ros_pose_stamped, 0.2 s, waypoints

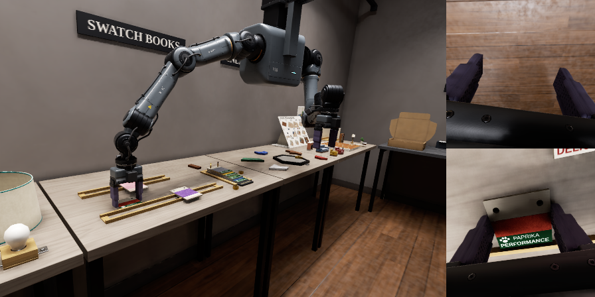R 134 -773 15, 1 1 -100, -23 97 0, 75. L 390 -44 223, 0 0 -100, 0 100 0, 94. Base. Camera 971 -950 382, -81 55 -20, 55 83 6
right_pose: {position: {x: 0.1340, y: -0.7726, z: 0.0146}, orientation: {x: -0.114, y: 0.994, z: 0.003, w: 0.005}}
right_gripper: {position: 0.0750}
left_pose: {position: {x: 0.3896, y: -0.0439, z: 0.2232}, orientation: {x: 0.000, y: -1.000, z: 0.000, w: 0.000}}
left_gripper: {position: 0.0940}
base: {forward: 0.0000, left: 0.0000, turn_left: 0.000}

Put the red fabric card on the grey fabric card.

right_pose: {position: {x: 0.1248, y: -0.7637, z: 0.0773}, orientation: {x: -0.114, y: 0.994, z: 0.002, w: 0.005}}
right_gripper: {position: 0.0640}
left_pose: {position: {x: 0.3898, y: -0.0443, z: 0.2226}, orientation: {x: 0.000, y: -1.000, z: 0.000, w: 0.000}}
base: {forward: -0.0002, left: 0.0007, turn_left: 0.000}
